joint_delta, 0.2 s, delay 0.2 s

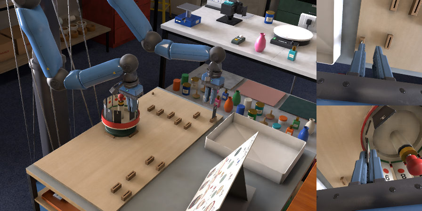R joints -29 10 108 6 -114 -59, 432 -1 153, 1 11 -99, -100 0 -1, 6. L joints 12 36 62 6 -98 79, 639 315 133, 4 -10 -99, -100 -1 -4, 18. Torso joints 830. Base. Camera 1314 -1081 1066, -48 69 -54, 80 60 6

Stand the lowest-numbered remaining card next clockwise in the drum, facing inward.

R495501492499502503494 L519552387499558464500 B500500500
